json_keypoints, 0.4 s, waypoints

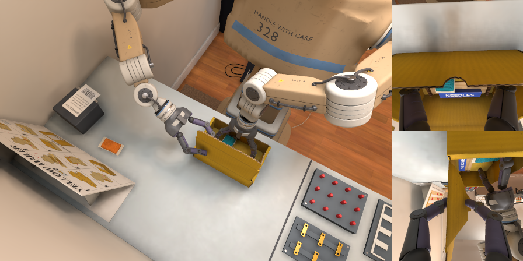R 447 -69 143, 4 88 -47, -100 7 5, 28, tips 0 -23 145, 0 22 145. L 357 -1 17, 22 0 -98, 0 100 0, 126, tips 0 72 146, 0 -71 146. Base. Camera 704 33 873, -36 -20 -91, -50 87 1
{"right": {"points": [441.9, -174.7, 199.2, 470.8, -70.4, 142.2, 422.7, -66.9, 144.5], "thumb": [0.0, -22.7, 145.3], "index": [0.0, 22.2, 145.5]}, "left": {"points": [330.7, -1.3, 134.0, 357.4, 71.8, 17.0, 357.4, -74.3, 17.0], "thumb": [0.0, 72.0, 146.1], "index": [0.0, -71.1, 146.1]}, "base": [0.0, 0.0, 0.000]}

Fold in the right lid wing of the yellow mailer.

{"right": {"points": [434.5, -186.2, 202.6, 474.8, -82.7, 145.0, 404.0, -77.6, 148.4], "thumb": [0.0, -29.5, 145.5], "index": [0.0, 38.6, 146.0]}, "left": {"points": [330.9, -1.2, 133.7, 357.5, 71.5, 16.6, 357.5, -74.2, 16.7], "thumb": [0.0, 71.8, 146.2], "index": [0.0, -71.3, 146.0]}}
